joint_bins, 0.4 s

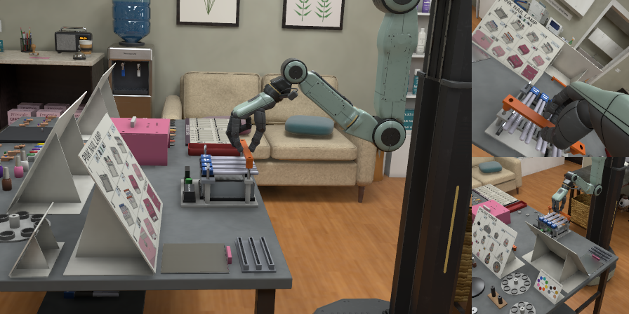R joints 2 -8 135 1 -88 0, 490 7 155, 5 1 -100, 100 -3 5, 15, tips 20 37 149, 31 71 150, 9 72 150, -13 52 67. Torso joints 653. Base. Camera 677 1608 577, -10 -96 -27, -100 9 4

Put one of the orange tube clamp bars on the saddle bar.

128 127 126 128 130 128 1 128 128 128 128 128 128 128 128 128 128 128 128 128 128 128 128
